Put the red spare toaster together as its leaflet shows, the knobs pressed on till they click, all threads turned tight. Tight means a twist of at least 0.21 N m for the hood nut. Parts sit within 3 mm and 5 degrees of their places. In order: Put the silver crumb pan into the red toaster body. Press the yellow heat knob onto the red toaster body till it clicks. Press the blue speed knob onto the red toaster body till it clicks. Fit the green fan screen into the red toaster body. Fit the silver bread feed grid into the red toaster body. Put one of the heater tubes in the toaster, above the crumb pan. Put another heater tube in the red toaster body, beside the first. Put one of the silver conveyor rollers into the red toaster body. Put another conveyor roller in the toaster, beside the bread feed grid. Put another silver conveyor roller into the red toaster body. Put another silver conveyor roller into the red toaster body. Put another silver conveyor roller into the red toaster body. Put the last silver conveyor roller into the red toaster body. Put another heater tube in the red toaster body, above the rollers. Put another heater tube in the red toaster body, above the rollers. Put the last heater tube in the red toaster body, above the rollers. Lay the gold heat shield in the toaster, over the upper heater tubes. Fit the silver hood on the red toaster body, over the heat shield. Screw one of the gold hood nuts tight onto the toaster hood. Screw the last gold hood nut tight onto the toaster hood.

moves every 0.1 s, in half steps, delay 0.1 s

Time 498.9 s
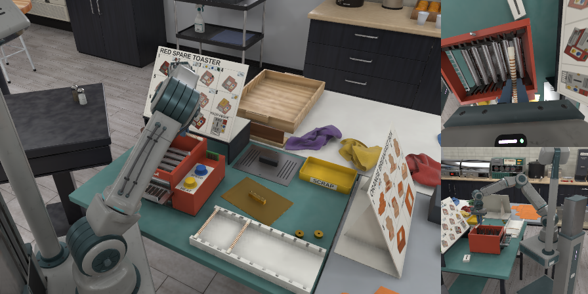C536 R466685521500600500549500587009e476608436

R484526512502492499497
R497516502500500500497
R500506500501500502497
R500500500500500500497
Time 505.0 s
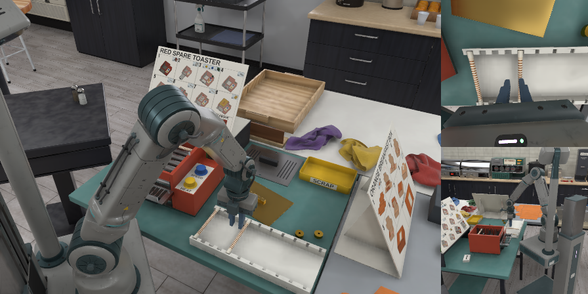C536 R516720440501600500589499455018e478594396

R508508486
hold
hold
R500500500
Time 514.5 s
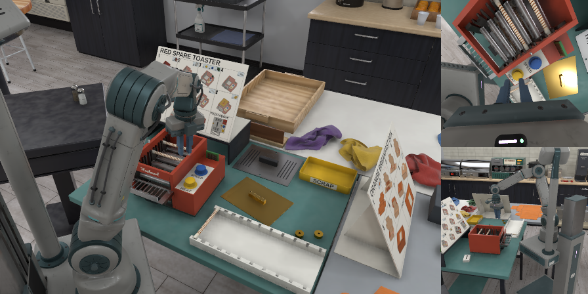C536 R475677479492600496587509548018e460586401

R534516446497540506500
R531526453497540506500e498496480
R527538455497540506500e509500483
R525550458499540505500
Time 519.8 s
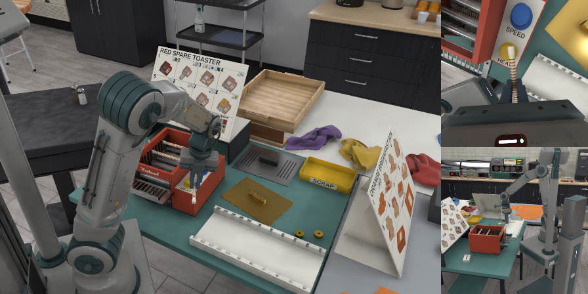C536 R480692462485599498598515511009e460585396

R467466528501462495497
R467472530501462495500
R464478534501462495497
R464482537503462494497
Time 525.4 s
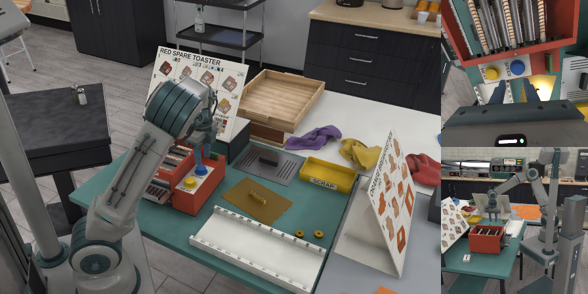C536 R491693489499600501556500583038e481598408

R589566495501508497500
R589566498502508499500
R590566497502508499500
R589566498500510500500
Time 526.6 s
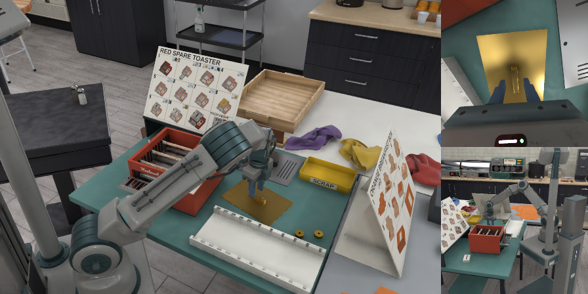C536 R534726487500600501567500574038e505624414

hold
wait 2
R500508500
R502516499
R502524499
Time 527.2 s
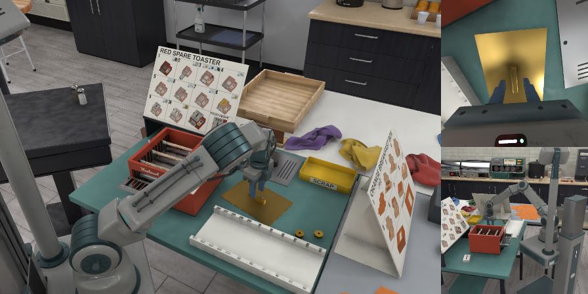C536 R534727487500600501567500574038e506625415

R502524499
R500522500
R502520499
R502512499
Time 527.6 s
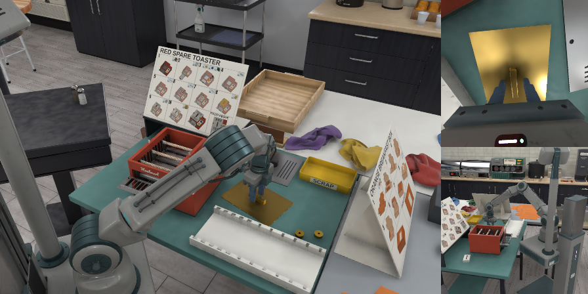C536 R535732487500600501567500574038e507627416

hold
hold
R500500500500500500468
hold
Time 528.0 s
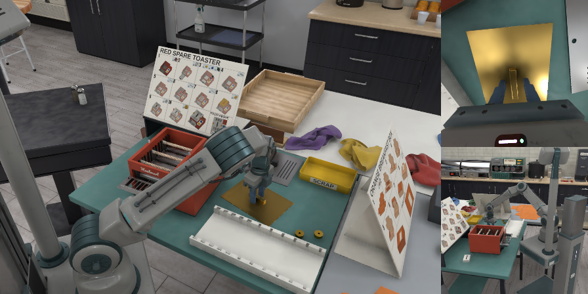C536 R535732487500600501567499574017e507628416

hold
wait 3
R500486500
R500468500
R498438501
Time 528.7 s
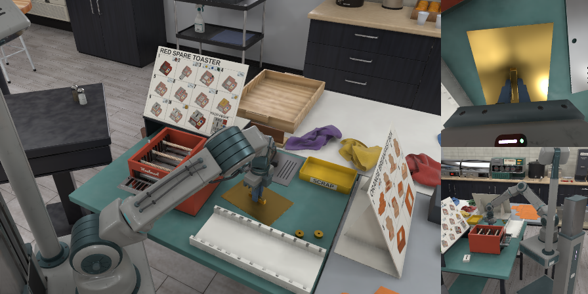C536 R535731487500600501567500574013e506626415

R497416499
R498396501
R496390500
R484392500500502500500
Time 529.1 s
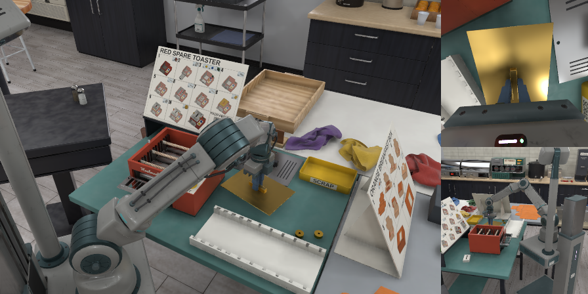C536 R534713487500600501567499574013e501617412

R468398500500506500500e463452484
R451412503497518499500e458452487
R437426503498532501500
R421438503500538500500
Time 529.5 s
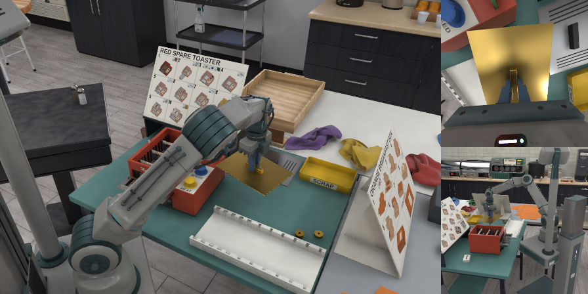C536 R527694487500600500573499568013e492607409

R410444503500540500500
R403446504500540500500
R403450507498540501500
R404454506498538501500
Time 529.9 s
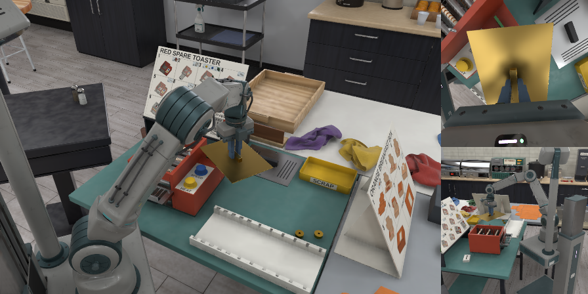C536 R509682489501600501589499545013e478596408

R405458508500538500500
R410466512500540500500
R412476516500540500500
R416488523500540500500
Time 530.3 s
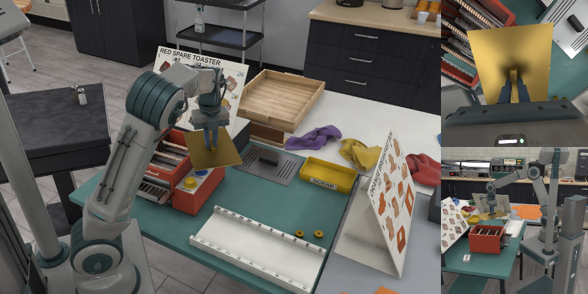C536 R490675491501600500598499518013e465590409

R418498526500538500500
R421508531501538502500
R423520535501538502500
R428530539500540500500
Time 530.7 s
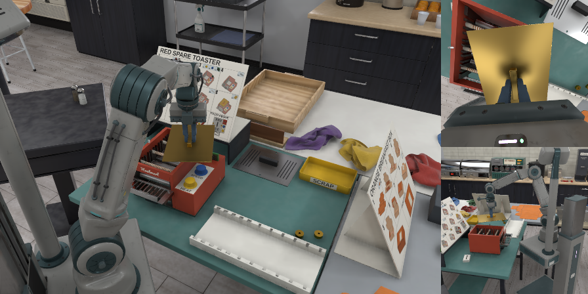C536 R473675496500600501600500490013e460589414

R431538544500540500500
R440542544500536500500
R448544539500530500500
R462534531502522499500
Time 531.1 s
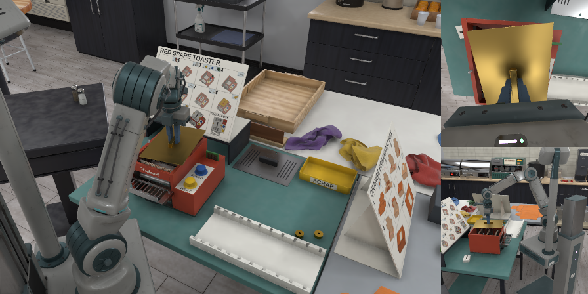C536 R460683505500600500594500465013e459592424

R477522520503514501500
R491508508501506502500
R498502501500502500500
hold
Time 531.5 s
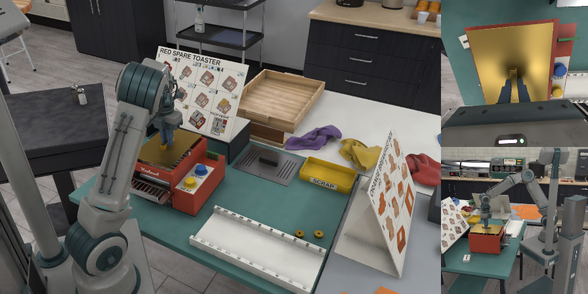C536 R455688509500600500590500456013e459594427

hold
hold
hold
R502500499
R502504499
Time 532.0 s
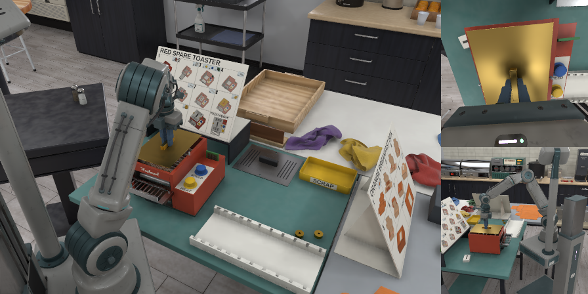C536 R455688509500600500590500457013e459594427

R503508498501500502500
R503508498
R502508496
R501508497502500499500
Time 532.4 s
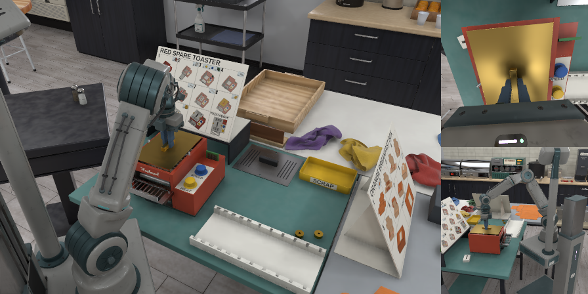C536 R456689508500600501590501457013e460594427

R500510500
R500508500
R500508500
hold
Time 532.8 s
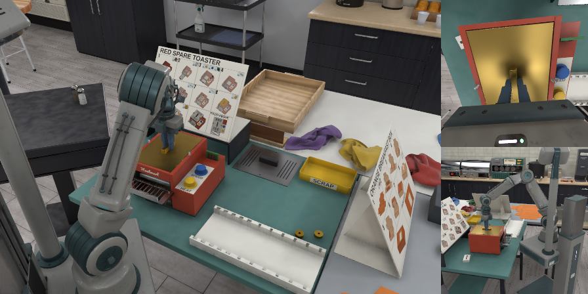C536 R456692508500600502590501457013e460594428

hold
hold
R500508500
R500518500
R500522500
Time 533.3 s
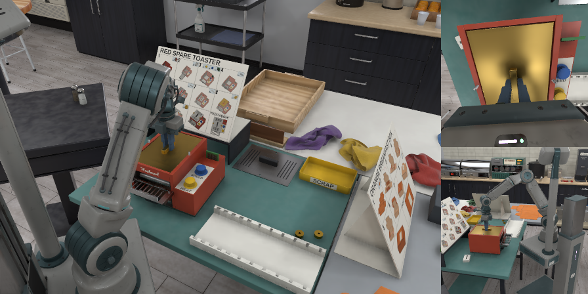C536 R456693508500600502590501457013e460595428

R500520500500500500517e511508507
R500512500
hold
hold
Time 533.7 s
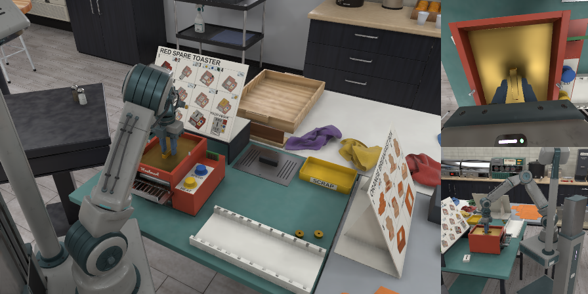C536 R456696508500600502590501457030e462596429

hold
hold
R499484498
R502468496
R516448484500496500500
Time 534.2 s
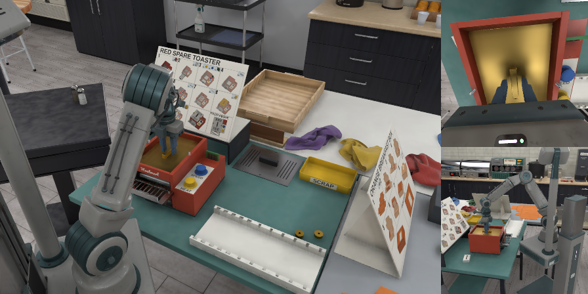C536 R456693508500600502590501457030e461595428

R535442469500494500500
R554456449500490500500
R570480433498488501512
R581496424498486501500
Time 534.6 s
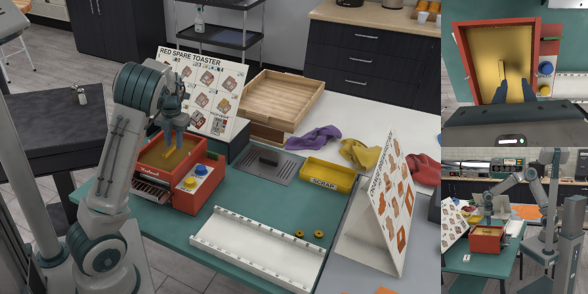C536 R466685499500600502593501462030e459590417

R583500420498486501500
R583500420500488500500
R583500420500488500500
R585500419497486499500
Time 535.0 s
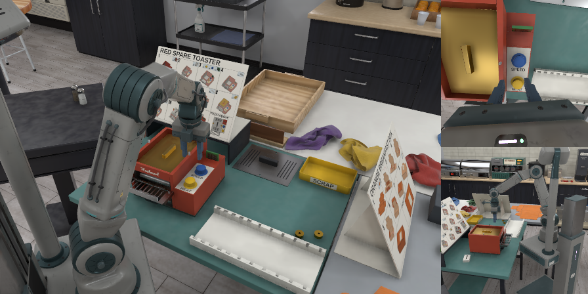C536 R483685483500600502596501471042e459587406

R583500420497486499500e507494459
R583500420500486500500
R585500419500488500500
R583500420500488500500
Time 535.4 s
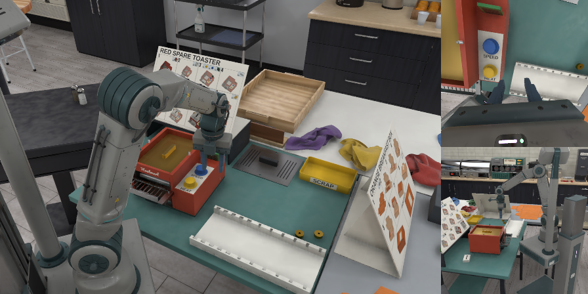C536 R501685466500600501598501481042e459586398

R583502423500486500500
R584500422500486500500
R585500419499486498500
R586500421499488498500
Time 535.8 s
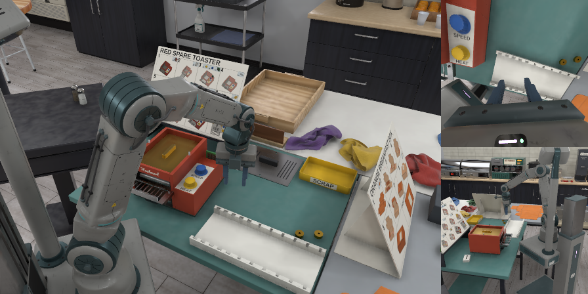C536 R518685450500600501600501490042e463586393

R583500420497488499500
R584500422498486501500
R583500420500486500500
R583500420500488500500e541522463
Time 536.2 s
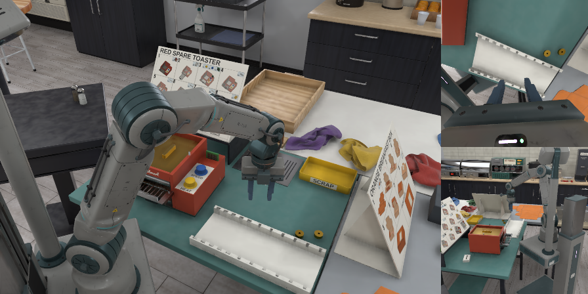C536 R535685434499600501600501500042e470589387

R582500421499488498500e543524462
R577500429499488498500
R567500439499490498500
R547500457500492500500
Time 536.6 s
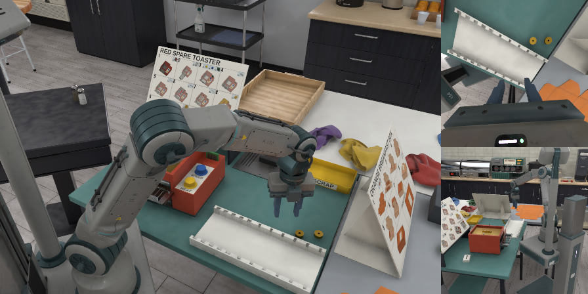C536 R550685419500600500600500508042e478594380

R530500471
R514500488
hold
hold
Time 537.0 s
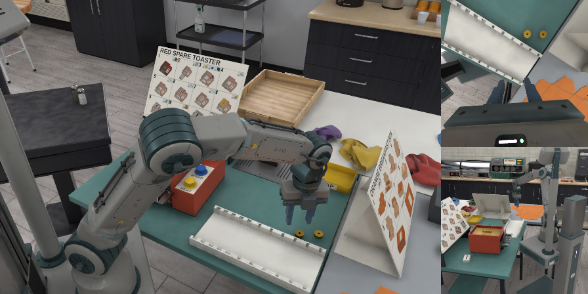C536 R554685415499600500600501510042e480596378

hold
B500500501
B500500510
B500500527
R499500503500498500500 B500500547
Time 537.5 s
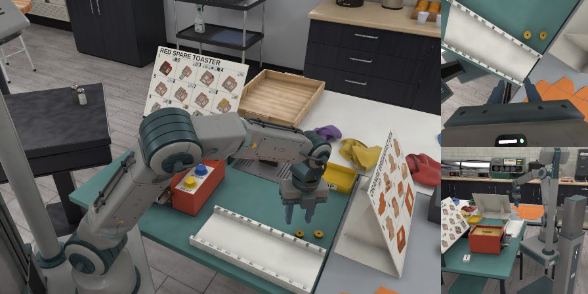C536 R553685419500600500599500512042e480595380

B500500561
R499500503 B500500566
B500500562
B500500551
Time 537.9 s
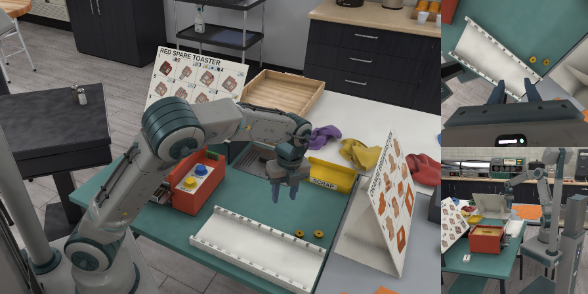C536 R545685443500600500595500530042e480596391

B500500534
B500500516
R501500497 B502500510
B504500519
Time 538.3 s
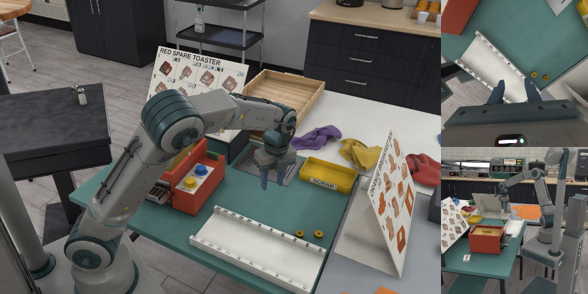C536 R541685451500600500593500537042e479595396

B507500537
B510500553
R499498503 B513501565
R499500503 B514501573
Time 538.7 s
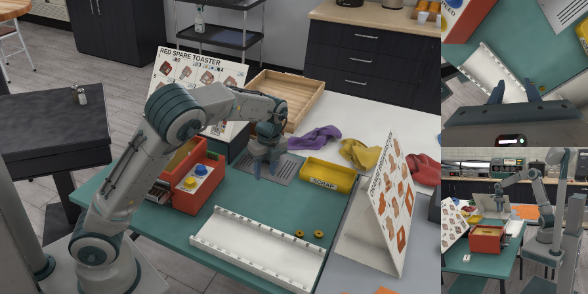C536 R534685469500600500588500548042e480595406

B515501578
B515501579
B515501578
B514501574
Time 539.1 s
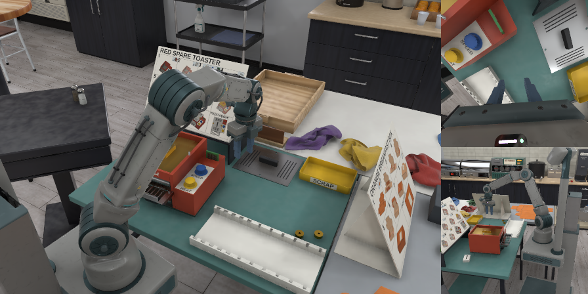C536 R516685497500600500575500566042e478595424

B513501566
B511501555
B508500541
B505500526
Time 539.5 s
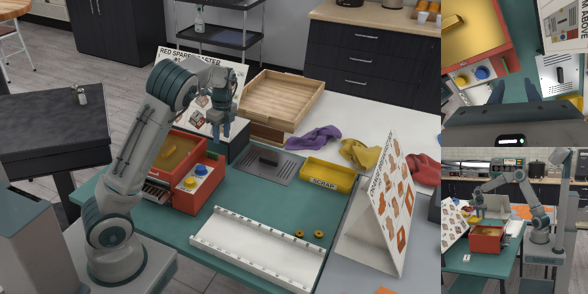C536 R500685515500600500563500577042e474595436

R502498496 B503500511
hold
hold
R500500500
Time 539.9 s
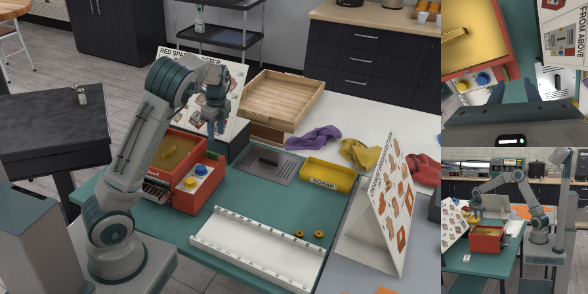C536 R498685517500600500562500579042e473595438

hold
hold
R509508504
R524516509500498500500
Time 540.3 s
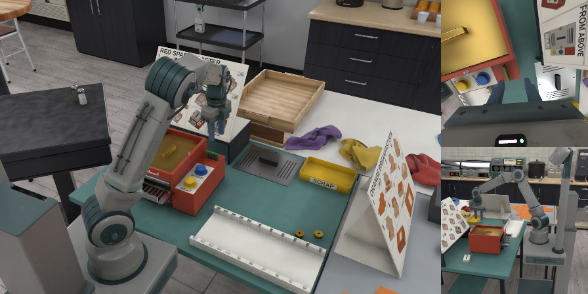C536 R499685517500600500562500579042e474596438

R548534519500496500500
R564546528500494500500
R577558534500492500500
R584560535500492500500
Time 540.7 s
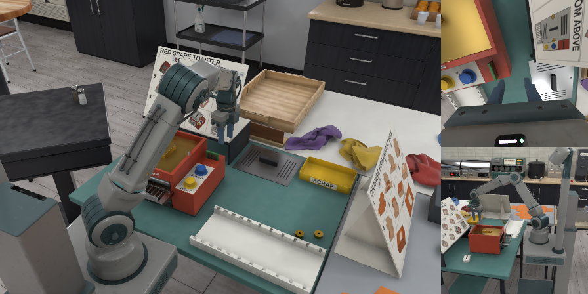C536 R510694522499600499559501581042e483604444

R584562535502494499500
R584562538502494499500
R584562538502492499500
R585562537502492499500
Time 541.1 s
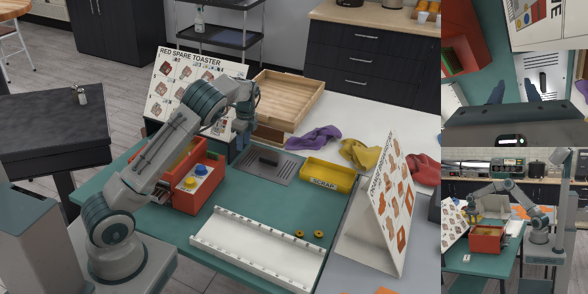C536 R527707529499600499554501584042e493620453

R587560536502492499500
R585558537502492499500
R576554533501494497500
R564546528501496497500
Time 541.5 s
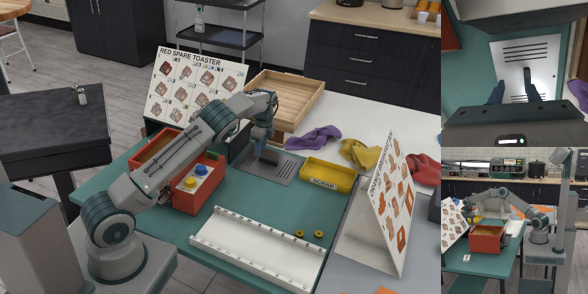C536 R544719536499600500550501587042e500639462

R544532521502496499500
R528520512
R515508505
hold
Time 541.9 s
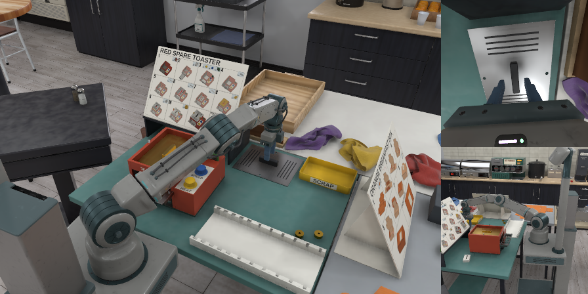C536 R551724539500600500549500587042e501650467

hold
hold
hold
hold
R497512499
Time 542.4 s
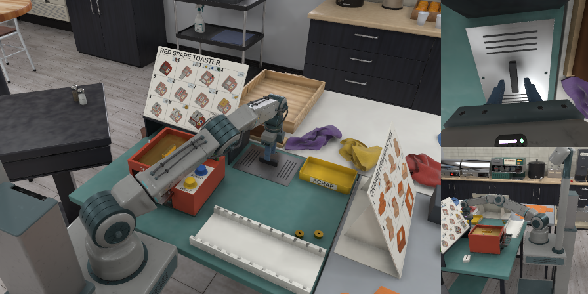C536 R551724539500600500549500587042e501650467

R496522500
R496530500498500501500
R498528501
R500526500
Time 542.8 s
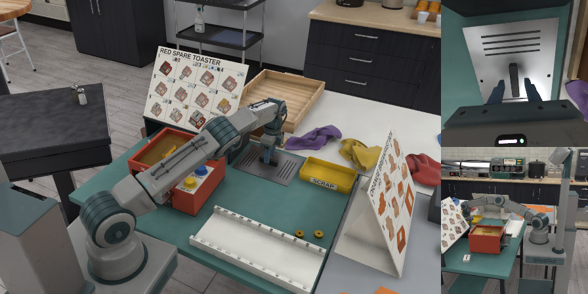C536 R550729539500600499549501587042e501653468

R500522500
R500514500
hold
hold
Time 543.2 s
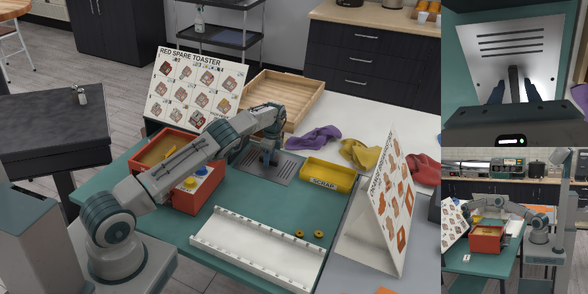C536 R550732539500600499549501587042e502654468

R500500500500500500466
hold
hold
hold
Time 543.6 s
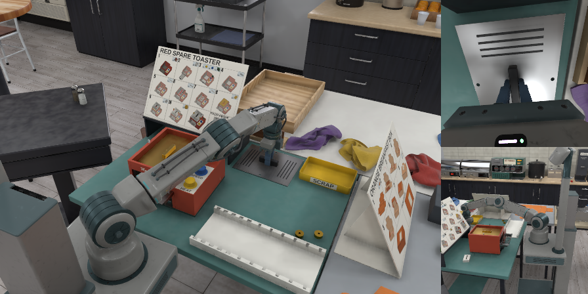C536 R550732539500600500548500587018e502654468

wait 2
R499484498
R496468498500502500500
R487442485500512500500
R471426470500524500500
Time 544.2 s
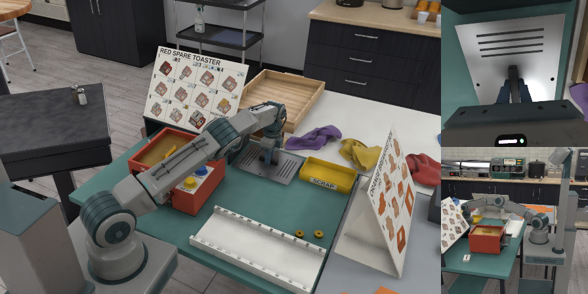C536 R550729539500600500550500587018e501649467

R462414457499532498500
R456414451499536498500e483392443
R452414449500540500500
R444414454502542503500
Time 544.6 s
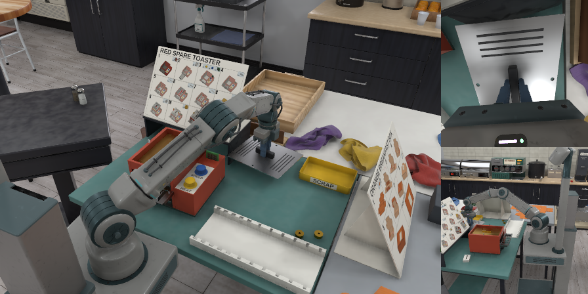C536 R544713529502600499568500574018e498627455

R437416462502542503500
R431420468503542505500
R428428470503540505500
R425434469503540505500
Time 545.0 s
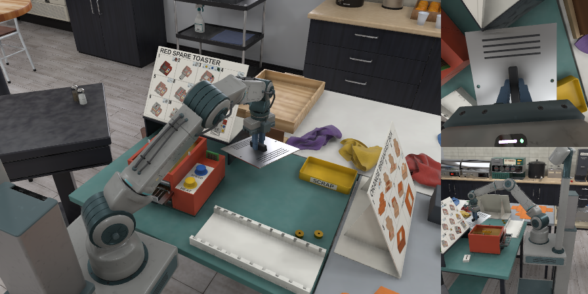C536 R533697520502600499586499551017e488610446

R426436466502538503500
R424440467505540504500
R422456468504540502500
R420470469500540500500
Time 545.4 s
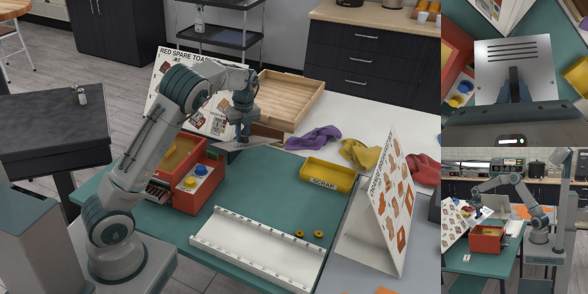C536 R517686513500600500597500525018e475597439

R409480474499538503500
R384486483499534510500
R371496491501530513500
R363502498501528513500
